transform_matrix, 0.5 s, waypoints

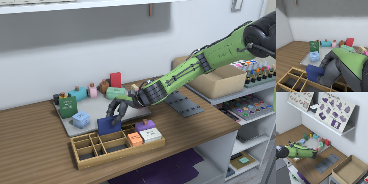R 419 -481 98, 55 -4 -83, 1 -100 6, 27, tips 13 27 124, 21 69 125, 4 68 126, -10 40 66. Base. Camera 673 294 662, -37 -79 -48, -91 41 2
matrix: 0.834 0.013 0.552 0.419 0.042 -0.998 -0.041 -0.481 0.550 0.057 -0.833 0.098; gripper: 0.027; thumb: 0.013 0.027 0.124; index: 0.021 0.069 0.125; middle: 0.004 0.068 0.126; ring: -0.010 0.040 0.066
base: 0.000 0.000 0.000

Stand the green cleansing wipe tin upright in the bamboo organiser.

matrix: 0.834 0.014 0.551 0.419 0.042 -0.998 -0.039 -0.480 0.550 0.056 -0.833 0.152
